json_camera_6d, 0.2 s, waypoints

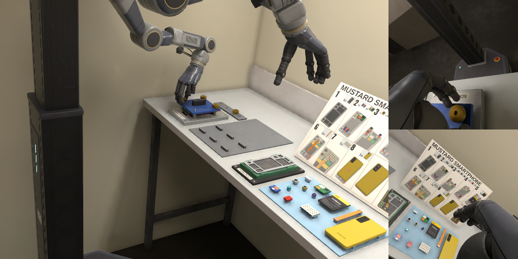R 247 -123 1036, -10 90 42, 85 -14 51, 96, tips 15 -12 123, 21 106 124, 4 106 125, -13 107 122, -28 104 102. L -42 -125 1737, -10 90 42, 47 -33 82, 37, tips 20 -20 124, 24 -74 125, 5 -72 124, -9 -40 59, -22 -41 53. Base. Camera 679, 10 -90 -42
{"right": {"position": [0.247, -0.123, 1.036], "rotation": [-0.514, -0.408, 0.754, 0.851, -0.136, 0.506], "gripper": 0.096, "thumb": [0.015, -0.012, 0.123], "index": [0.021, 0.106, 0.124], "middle": [0.004, 0.106, 0.125], "ring": [-0.013, 0.107, 0.122], "little": [-0.028, 0.104, 0.102]}, "left": {"position": [-0.042, -0.125, 1.737], "rotation": [-0.878, -0.278, 0.391, 0.469, -0.329, 0.820], "gripper": 0.037, "thumb": [0.020, -0.020, 0.124], "index": [0.024, -0.074, 0.125], "middle": [0.005, -0.072, 0.124], "ring": [-0.009, -0.040, 0.059], "little": [-0.022, -0.041, 0.053]}, "base": [0.000, 0.000, 0.000]}

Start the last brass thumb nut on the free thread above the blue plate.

{"right": {"position": [0.247, -0.123, 1.036], "rotation": [-0.514, -0.409, 0.754, 0.851, -0.137, 0.506], "gripper": 0.096, "thumb": [0.015, -0.012, 0.123], "index": [0.021, 0.106, 0.124], "middle": [0.004, 0.106, 0.125], "ring": [-0.013, 0.107, 0.122], "little": [-0.028, 0.104, 0.102]}, "left": {"position": [-0.042, -0.125, 1.737], "rotation": [-0.878, -0.278, 0.390, 0.469, -0.330, 0.819], "gripper": 0.042, "thumb": [0.016, -0.018, 0.125], "index": [0.024, -0.076, 0.125], "middle": [0.006, -0.075, 0.125], "ring": [-0.010, -0.040, 0.063], "little": [-0.021, -0.039, 0.058]}, "base": [0.000, 0.000, 0.000]}
